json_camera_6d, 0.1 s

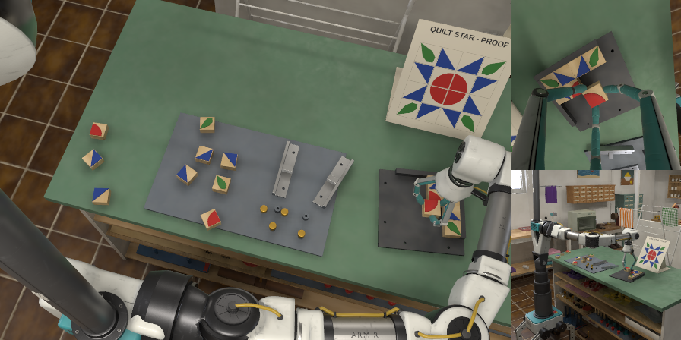R 440 94 1336, -1 41 91, -90 39 -18, 40, tips 0 -28 199, 20 12 198, -25 14 199. Base. Camera 1333, 0 -41 -91
{"arm": {"position": [0.440, 0.094, 1.336], "rotation": [0.428, 0.827, -0.365, -0.904, 0.389, -0.178], "gripper": 0.040, "thumb": [0.000, -0.028, 0.199], "index": [0.020, 0.012, 0.198], "middle": [-0.025, 0.014, 0.199]}, "base": [0.000, 0.000, 0.000]}

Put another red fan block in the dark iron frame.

{"arm": {"position": [0.445, 0.098, 1.341], "rotation": [0.410, 0.833, -0.371, -0.912, 0.377, -0.161], "gripper": 0.025, "thumb": [0.000, -0.022, 0.198], "index": [0.018, 0.010, 0.197], "middle": [-0.018, 0.006, 0.196]}, "base": [0.000, 0.000, 0.000]}
